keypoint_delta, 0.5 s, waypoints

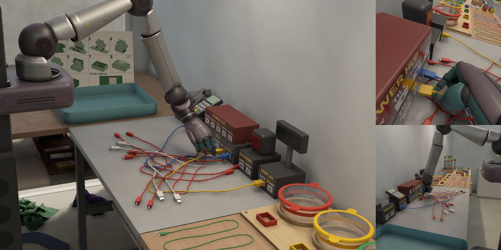R 114 770 1752, 39 91 15, 37 0 -93, 0, tips 14 40 124, 16 55 125, 6 44 65, -10 41 57, -21 41 52. Base. Camera 799, 1 36 93, 100 -4 0

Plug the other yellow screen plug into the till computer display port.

R504499521508498489503498487t504527487i505473486m500501498r499502498l500501499 B500500500
